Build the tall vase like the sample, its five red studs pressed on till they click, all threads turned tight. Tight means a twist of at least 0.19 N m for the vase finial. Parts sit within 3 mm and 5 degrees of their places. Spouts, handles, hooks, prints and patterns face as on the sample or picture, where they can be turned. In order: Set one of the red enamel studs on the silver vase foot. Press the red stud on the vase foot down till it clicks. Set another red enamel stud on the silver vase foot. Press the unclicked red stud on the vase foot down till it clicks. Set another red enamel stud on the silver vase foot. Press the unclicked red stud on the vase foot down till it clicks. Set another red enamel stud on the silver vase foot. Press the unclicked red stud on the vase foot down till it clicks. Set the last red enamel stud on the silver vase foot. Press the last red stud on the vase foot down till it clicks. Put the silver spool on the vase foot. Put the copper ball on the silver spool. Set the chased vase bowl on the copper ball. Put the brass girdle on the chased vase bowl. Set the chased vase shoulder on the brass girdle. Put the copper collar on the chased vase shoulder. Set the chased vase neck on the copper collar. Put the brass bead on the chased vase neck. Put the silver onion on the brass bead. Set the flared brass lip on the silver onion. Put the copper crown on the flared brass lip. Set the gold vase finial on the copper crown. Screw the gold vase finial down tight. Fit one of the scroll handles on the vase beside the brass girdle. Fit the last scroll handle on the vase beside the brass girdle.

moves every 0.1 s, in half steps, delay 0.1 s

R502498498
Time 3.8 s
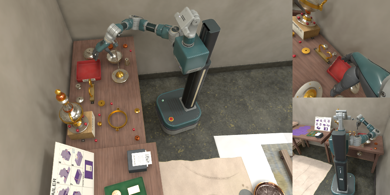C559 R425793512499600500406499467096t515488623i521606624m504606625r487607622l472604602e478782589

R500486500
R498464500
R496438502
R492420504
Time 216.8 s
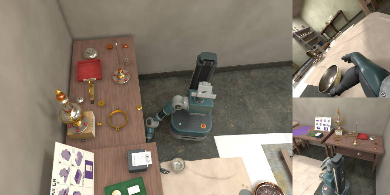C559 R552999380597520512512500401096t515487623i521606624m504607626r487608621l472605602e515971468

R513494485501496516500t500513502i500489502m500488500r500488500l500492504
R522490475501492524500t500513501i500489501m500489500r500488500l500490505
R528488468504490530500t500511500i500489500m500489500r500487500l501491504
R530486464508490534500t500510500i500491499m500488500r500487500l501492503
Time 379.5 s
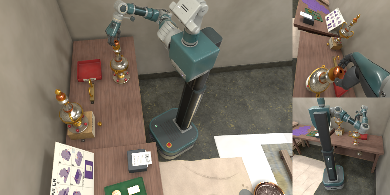C559 R450761516499600500444499417038t515518624i524570625m506571625r490542556l478542551e531749560

R502526498
R502520498t500515498i499492499m500493498r500501500
R502516498
R502512498
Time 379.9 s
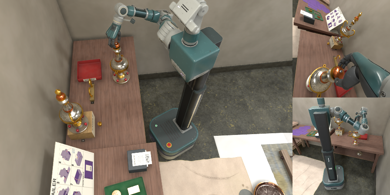C559 R450767516499600500444499417037t515518624i524570626m506571625r490543556l478542551e533750559

hold
hold
R500502498
hold
hold
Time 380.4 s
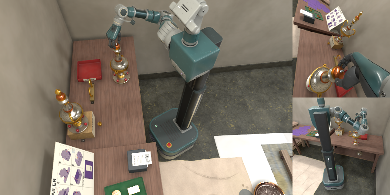C559 R450768516499600500444499417037t514518624i524570626m506571625r490543556l478542551e533750559

Rt501511498i499494498m499494498
Rt500504500i500498500m500498500
Rt500499500i500501500m500501500
Rt500499500i500501500
Rt500498500i500502500m500502500
Rt500498500i500503500m500503500
Rt500495500i500507500m500507500r500499501l500499501
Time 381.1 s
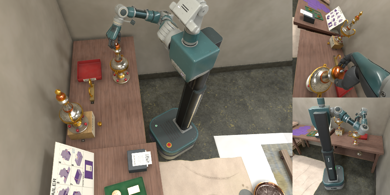C559 R450768516499600500444499417042t514516624i524572626m506572625r490543556l478542551e533750559

Rt501493500i500511500m500513500r500499502
Rt501496500m500513500r500498506l501498505
Ri500505499m500506500r500499504l501499504
R502494498i500501499m500499500l501499506
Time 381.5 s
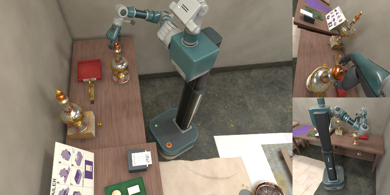C559 R450768516499600500444499417059t515510625i524583626m506585625r490541560l478540554e533751559

R502474498r500498503
R504452496r500498503l500499504
R508434496r500499503l500500502
R516428493r500500502e483478511
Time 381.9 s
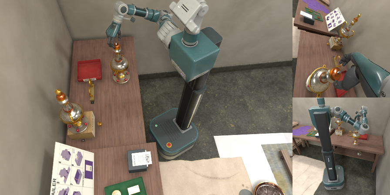C559 R450759516499600500444499417058t515510625i524583625m506583625r490539564l478539559e530749560

R529448490
R539476488r500501501
R527492490r500501501
R510498495
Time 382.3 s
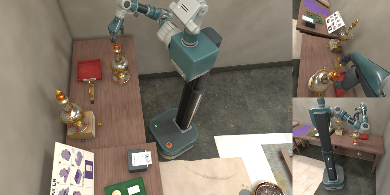C559 R456752514498600500444499417058t515510625i524583625m506583625r490540565l478539559e531748560

hold
hold
B500500501
B503499511
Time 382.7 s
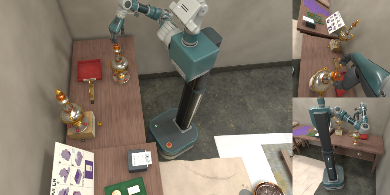C559 R456752514499600500444499417058t515510625i524583625m506583625r490540566l478539559e531748560

B507497528
B511495546
B514494556
B514494557
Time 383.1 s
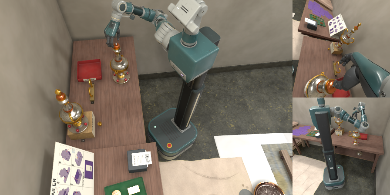C559 R446752501499600500454499411058t515510625i524583625m506583625r490540566l478539559e515747555

B512495549
B508496534
B503498515
hold
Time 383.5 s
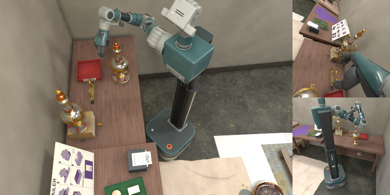C559 R437752486499600500464500407058t515510625i524583625m506583625r490540566l478539559e501748549

hold
hold
hold
hold
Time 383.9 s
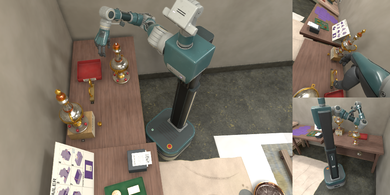C559 R438752488499600500464499407058t515510625i524583625m506583625r490540566l478539559e501748549

hold
hold
hold
R497516488500508500500t500503500i500497500m500497500
R491538477498518498500t500505500i500495500m500495500
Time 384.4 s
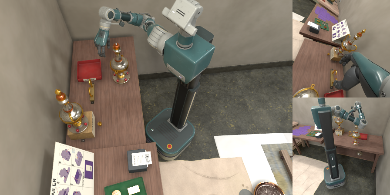C559 R438752488499600500464499407058t515510625i524583625m506583625r490540566l478539559e501748549

R484560461496530496500
R481576451494538496500i500499500m500499500
R479588443494546496500t500509499i499496500m500496499r500500499l501500499
R476592439494550498500t500501500i500499500m500499500r500500501l501500500
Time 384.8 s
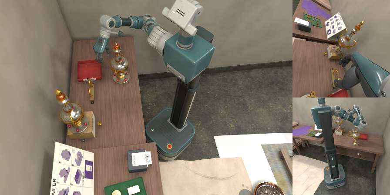C559 R434766479501600497443498418049t515515624i524579625m506578625r490540566l478539559e504751547

R478592433496552498500t501508499i499495500m500495499r500500499l501500499
R480588431496556498500t500497500i500501500m500502500r500500501l500500501
R480586427498558500500
R481582423498560500500m500503501e458566440
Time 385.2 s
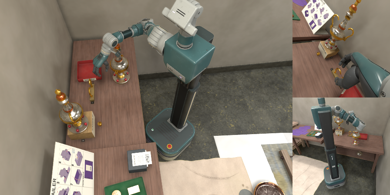C559 R429786465502600493416498446042t515519624i523576625m506576624r490540566l479539559e499758542

R483576419500562498500e455584417
R485570417502564498500e460592394
R489566419504564498500
R493564420504564498500
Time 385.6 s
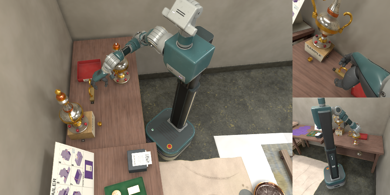C559 R425802448500600493401500489047t515516624i523578625m506578625r490540566l479539560e490777520

R495562424504564498500
R498562426504564498500
R500562430504564500500
R502562432504562500500
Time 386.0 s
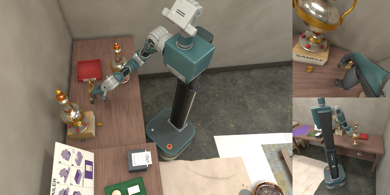C559 R424814434500600495405502531047t515516624i523578625m506578625r490540566l479539560e490788498

R504562434504562500500
R506562436504562500500e503504378
R506558442504560500500e497494388
R507552449502554498500
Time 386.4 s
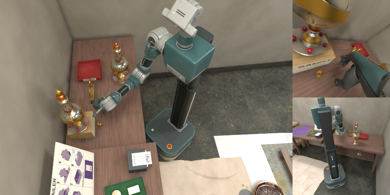C559 R424827419499600498429501570047t515516624i523578625m506578625r490540566l479539560e491792470

R508538461502540498500
R506526474502526500500
R503512490502514500500
R502504498
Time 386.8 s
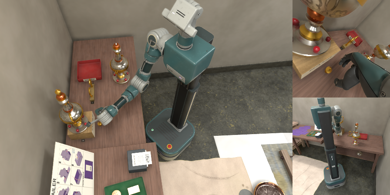C559 R425836410500600500455500589047t515516624i523578625m506578625r490540566l479539560e491789451

hold
hold
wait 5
R504498502
hold
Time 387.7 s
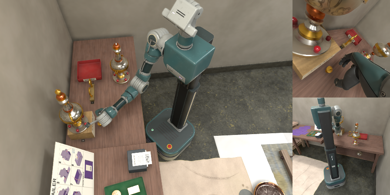C559 R425836410500600500455500589047t515516624i523578625m506578625r490540566l479539560e490789451

R502498502
hold
hold
R496516500
R488532501498500502500
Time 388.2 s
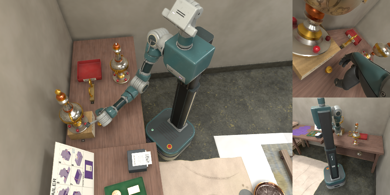C559 R425837410500600500455500589047t515516624i523578625m506578625r490540566l479539560e490789451

R484544499
R482544499
R486536499
R490526499
